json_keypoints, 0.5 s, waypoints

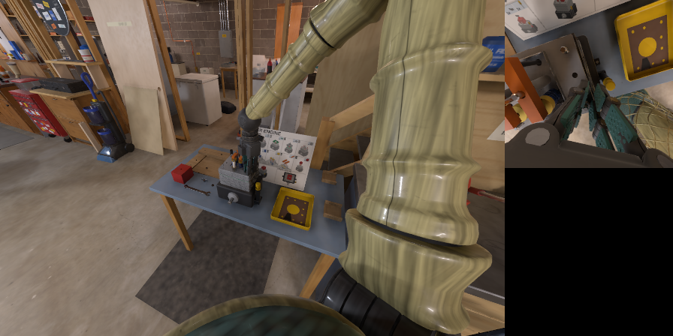R 630 -353 215, 0 0 -100, -100 -2 0, 12. Base. Head -32 38. Camera 123 -48 683, 67 -42 -62, -53 -85 0
{"arm": {"points": [630.4, -353.5, 334.8, 646.4, -353.0, 214.8, 613.9, -353.8, 214.8]}, "base": [0.0, 0.0, 0.000], "head": [-0.560, 0.663]}

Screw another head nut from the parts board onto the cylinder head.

{"arm": {"points": [615.9, -343.3, 335.2, 622.4, -356.5, 215.2, 609.9, -330.7, 215.1]}, "base": [-0.1, 0.0, 0.000], "head": [-0.557, 0.662]}
